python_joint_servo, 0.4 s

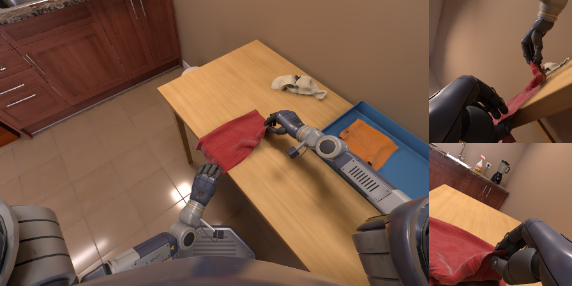R joints 86 51 -112 94 88 -14 -33, 509 -206 931, 36 34 -87, 81 34 47, 0, tips 20 46 122, 21 58 126, 4 51 124, -13 49 121, -27 51 109. L joints -52 -23 -4 80 -136 -48 143, 354 -13 864, 76 -35 -54, -50 22 -84, 11, tips 15 -35 124, 21 -60 125, 4 -60 125, -12 -60 122, -28 -63 109. Torso joints 677. Base. Head 0 60. Camera 99 -1 1521, 50 0 -87, 0 -100 0
right.servo_j([1.494, 0.896, -1.947, 1.646, 1.537, -0.244, -0.585])
right.gripper.move(0.000)
right.move_thumb(0.020, 0.046, 0.122)
right.move_index(0.021, 0.058, 0.126)
right.move_middle(0.004, 0.051, 0.124)
right.move_ring(-0.013, 0.049, 0.121)
right.move_little(-0.027, 0.051, 0.109)
left.servo_j([-0.912, -0.395, -0.062, 1.391, -2.374, -0.835, 2.497])
left.gripper.move(0.011)
left.move_thumb(0.015, -0.035, 0.124)
left.move_index(0.021, -0.060, 0.125)
left.move_middle(0.004, -0.060, 0.125)
left.move_ring(-0.012, -0.060, 0.122)
left.move_little(-0.028, -0.063, 0.109)
torso.move(0.677)
base.move(0.000, 0.000, 0.000)
head.move(0.000, 1.045)

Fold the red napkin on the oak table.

right.move_thumb(0.018, 0.066, 0.112)
right.move_index(0.020, 0.040, 0.119)
right.move_middle(0.004, 0.047, 0.122)
left.gripper.move(0.001)
left.move_thumb(0.015, -0.039, 0.124)
left.move_index(0.021, -0.055, 0.126)
left.move_middle(0.004, -0.055, 0.125)
left.move_ring(-0.012, -0.054, 0.122)
left.move_little(-0.028, -0.057, 0.109)
